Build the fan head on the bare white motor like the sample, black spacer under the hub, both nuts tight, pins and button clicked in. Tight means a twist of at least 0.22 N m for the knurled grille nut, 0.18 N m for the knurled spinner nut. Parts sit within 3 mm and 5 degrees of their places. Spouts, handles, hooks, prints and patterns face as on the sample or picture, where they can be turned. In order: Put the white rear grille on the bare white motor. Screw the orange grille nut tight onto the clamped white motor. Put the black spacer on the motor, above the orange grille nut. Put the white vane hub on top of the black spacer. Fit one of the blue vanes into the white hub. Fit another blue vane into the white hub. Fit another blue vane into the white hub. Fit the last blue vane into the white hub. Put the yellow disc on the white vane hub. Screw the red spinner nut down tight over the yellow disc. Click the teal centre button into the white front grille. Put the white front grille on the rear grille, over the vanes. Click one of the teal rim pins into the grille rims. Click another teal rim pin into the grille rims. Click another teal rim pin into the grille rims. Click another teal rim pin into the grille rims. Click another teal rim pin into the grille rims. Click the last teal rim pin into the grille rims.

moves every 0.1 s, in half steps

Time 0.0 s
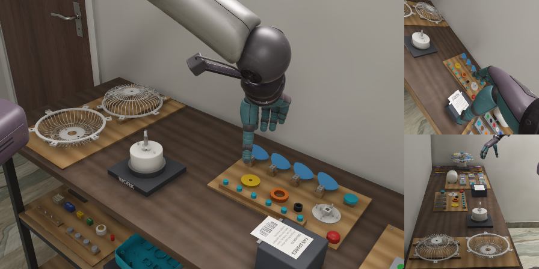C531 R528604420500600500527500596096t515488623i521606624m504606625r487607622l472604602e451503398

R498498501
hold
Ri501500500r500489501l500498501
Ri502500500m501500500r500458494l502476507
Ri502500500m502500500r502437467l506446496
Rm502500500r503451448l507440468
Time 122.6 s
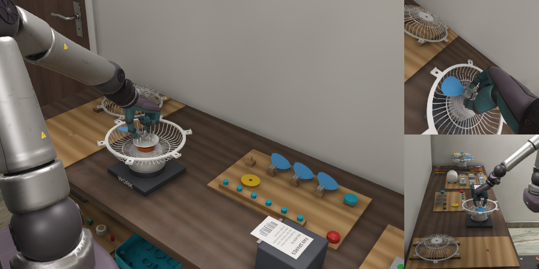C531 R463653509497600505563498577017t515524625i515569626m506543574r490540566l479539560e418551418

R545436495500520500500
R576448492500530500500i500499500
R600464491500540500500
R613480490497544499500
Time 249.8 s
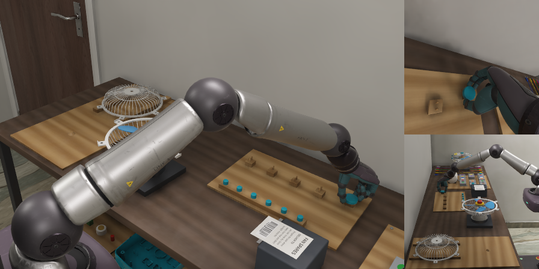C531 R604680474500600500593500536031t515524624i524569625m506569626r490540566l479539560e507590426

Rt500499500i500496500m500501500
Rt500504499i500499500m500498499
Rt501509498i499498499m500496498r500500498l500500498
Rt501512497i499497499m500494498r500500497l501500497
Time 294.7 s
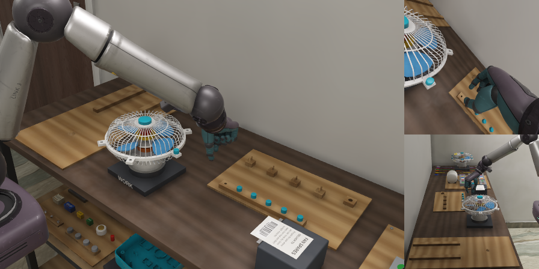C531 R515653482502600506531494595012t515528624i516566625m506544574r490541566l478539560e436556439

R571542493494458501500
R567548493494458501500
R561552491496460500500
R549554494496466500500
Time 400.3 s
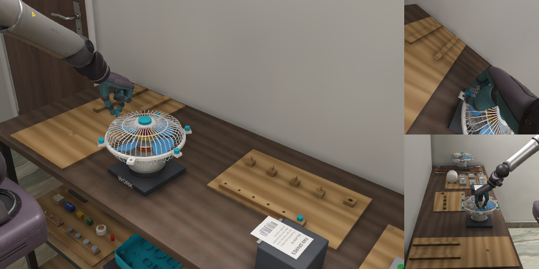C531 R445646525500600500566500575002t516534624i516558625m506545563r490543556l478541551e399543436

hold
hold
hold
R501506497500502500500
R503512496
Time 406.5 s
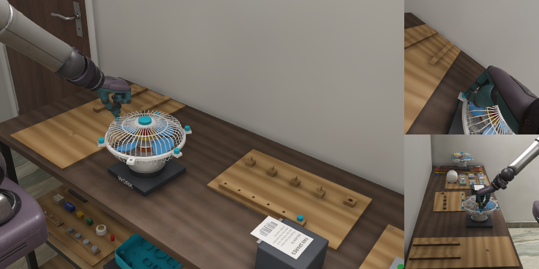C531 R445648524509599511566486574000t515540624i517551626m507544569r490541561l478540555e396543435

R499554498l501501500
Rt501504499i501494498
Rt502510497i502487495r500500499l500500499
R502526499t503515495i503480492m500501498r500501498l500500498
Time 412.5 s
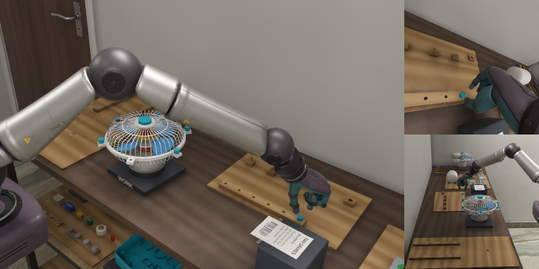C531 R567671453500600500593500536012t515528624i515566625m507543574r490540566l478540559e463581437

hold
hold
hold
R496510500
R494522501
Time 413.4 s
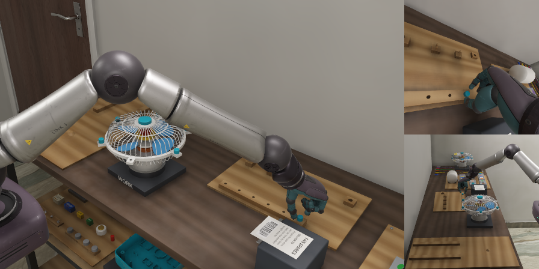C531 R567677453500600500594500535012t515528624i515566625m507543574r490540566l478540559e464583437

R497510499
hold
hold
hold
Rt500506500i500496500
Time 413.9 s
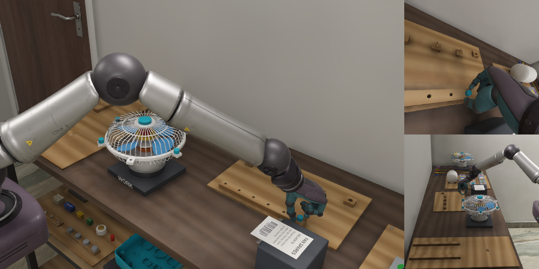C531 R567678453500600500594500535012t515528624i515566625m507543574r490540566l478540559e465583437

hold
Rt500505500i500496500
Rt500505500i500496500
Rt500504500i500496500
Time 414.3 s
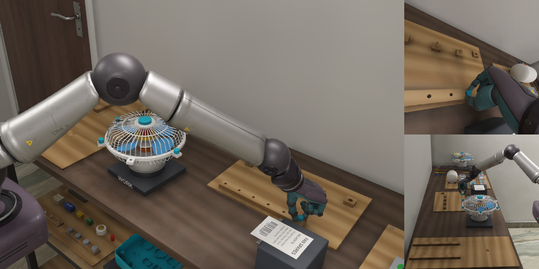C531 R567678453500600500594500535003t515534625i515561625m507543574r490540566l478540559e465583437

Rt500501500i500499500
Rt501506498i501494498m500500499
Rt501511496i502489496m500500497r500500497l500500498
Rt501514495i502486495l501500497
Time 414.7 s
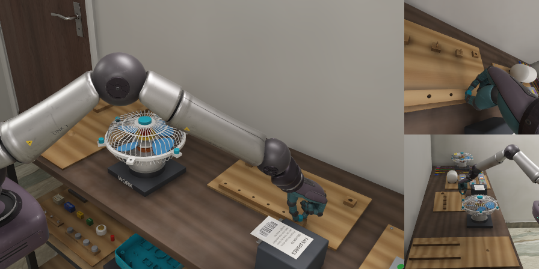C531 R567678453500600500594500535001t515535624i516560625m507543572r490540564l478540558e465583437

Rm500500497r500500497
Rt501514495m500500497r500500497l501501498
Rm500500497r500500497l500500498
Rm500500497r500500497l500500498
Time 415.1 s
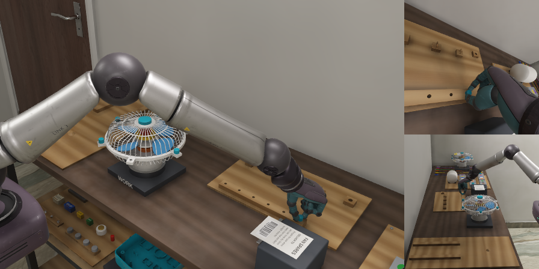C531 R567678453500600500594500535001t515536624i516560625m507543569r490540561l479540555e465583437

hold
Rm500500497r500501497l500501498
R497490499
R497474499m500500497l500501498
R488456502m500500497r499501499
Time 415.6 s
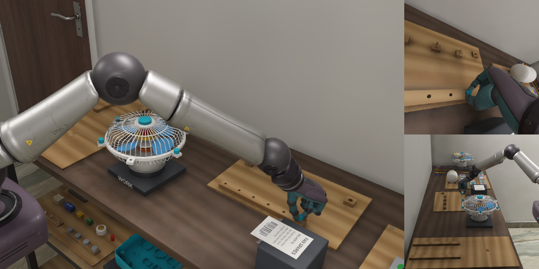C531 R567677453500600500594500535001t515536624i516560625m507544565r491541557l479541552e464583437

R472442507500504500500
R443436513500508500500m500501499r499501499l500501499
R415434520500512500500
R393436522500514500500
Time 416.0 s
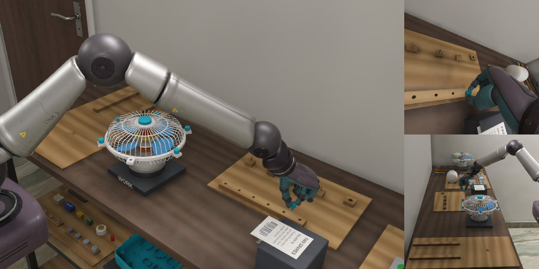C531 R561669454500600500595500533001t515536624i516560625m507544563r490542556l478542551e457573439

R381440525498516501500i502486495r500502499
R376444527498518501500
R372446529500520500500
R370450529500520500500
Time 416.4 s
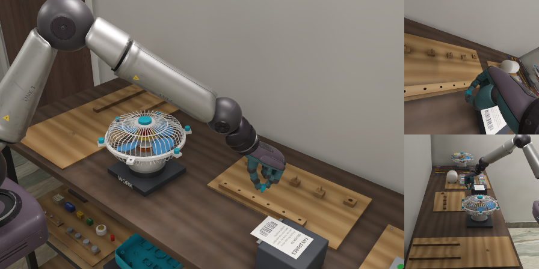C531 R542659459500600500597500524001t515536624i516560625m507545563r490543555l478542551e439559445

R369450527501522502500
R371454528501522502500
R371454528499522503500
R371456528498522501500
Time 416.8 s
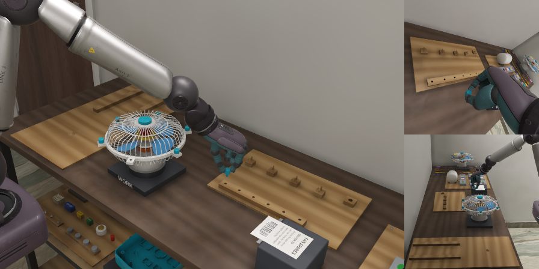C531 R518650464500600500600500510001t515536624i516560625m507545563r490543555l478542551e417550451

R371458528498522501500e372470491
R371462528500520500500e381470458
R371464528501520502500e399470416
R369468527499520503500e425474377
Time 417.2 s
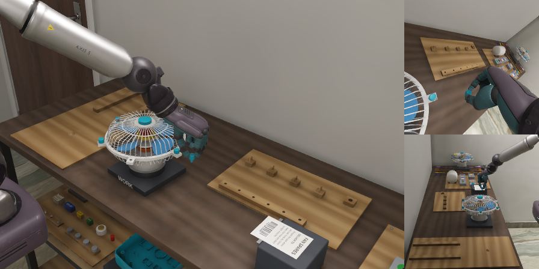C531 R496644468500600501600500498001t515536624i516560625m507545563r490543555l478542551e396545446

R370472529498520501500
R371476528497520499500
R377482525499520498500
R389492522499516498500
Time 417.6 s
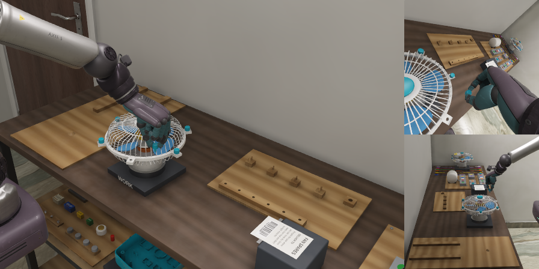C531 R477640472499600500599501488001t515536624i516560625m507545563r490543555l478542551e392543420

R408510519499514498500
R433524514
R461534508498506501500
R481532503
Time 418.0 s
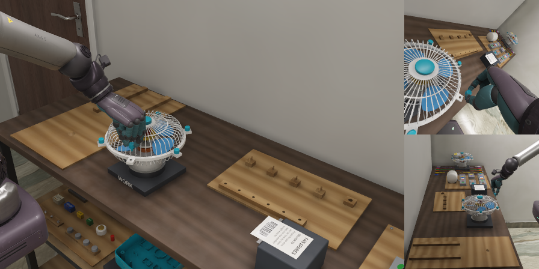C531 R461643475500600500598500481001t515536624i516560625m507545563r490543555l478542551e394543415

R494520501500502500500
hold
hold
hold
hold
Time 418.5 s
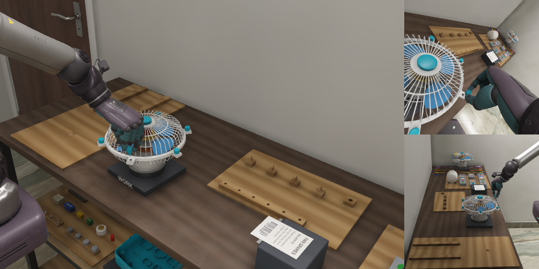C531 R460646476500600500598500480001t515536624i516560625m507545563r490543555l478542551e393543418

hold
R502500499
R504502498
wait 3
R499506498
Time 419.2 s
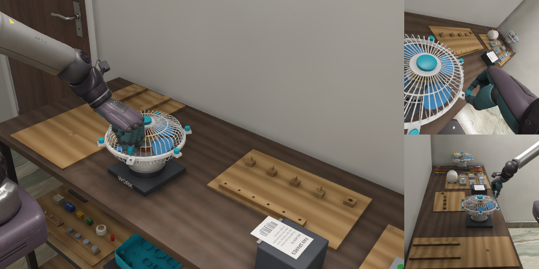C531 R461646476500600500598500480001t515536624i516560625m507545563r490543555l478542551e393543419

R499512498
R499516498501500502500
R499514498
hold
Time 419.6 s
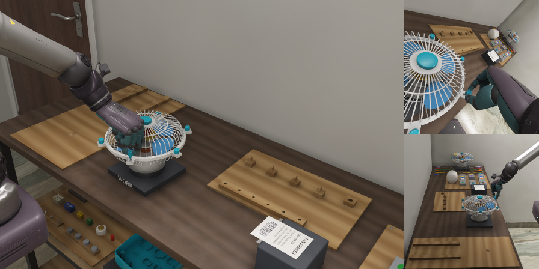C531 R461648476500600500598500480001t515536624i516560625m507545563r490543555l478542551e392543421

hold
hold
hold
R502504499
R502508499
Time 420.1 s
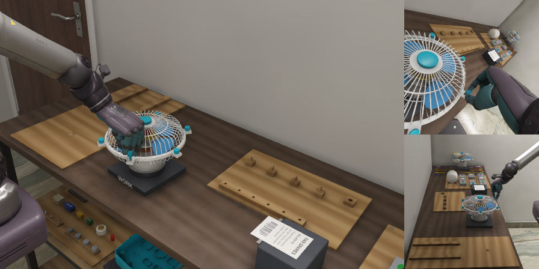C531 R461649476500600500598501480001t515536624i516560625m507545563r490543555l478542551e392543422

R502512499
R500512500
R500512500
R499512498
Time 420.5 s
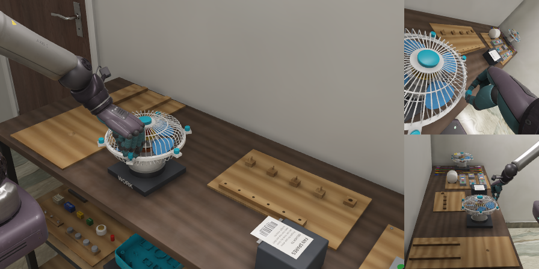C531 R461650476500600500598500480001t515536624i516560625m507545563r490543555l478542551e392542424

R501510497
R501508497
hold
hold
hold
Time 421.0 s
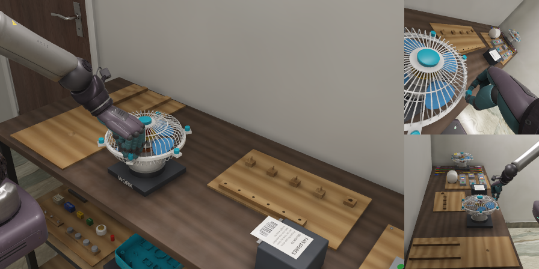C531 R461651476500600500598500480001t515536624i516560625m507545563r490543555l478542551e392542425

R499502498t502513496
R499498498
hold
R499498498
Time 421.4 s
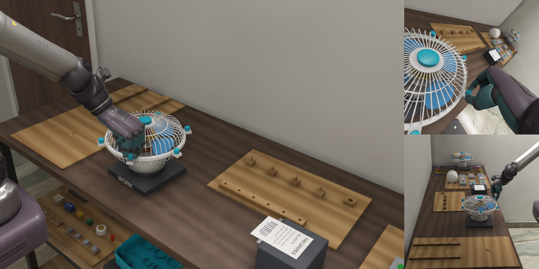C531 R461651476500600500598501480001t515536624i516560625m507545563r490543555l478542551e392543424

hold
hold
Rt502510497i502490497
Rt500503499i500496499
Rt500499500i500501500
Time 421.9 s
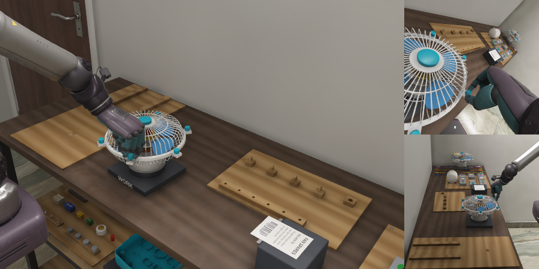C531 R461651476500600500598500480002t515535624i516560625m507545563r490543555l478542551e392543424

Rt500497500i500503500
hold
hold
R502498499t500498500i500499500m500500502r500499502l500499501
R499490498500500496500i499500500m500499505r500498506l501497503
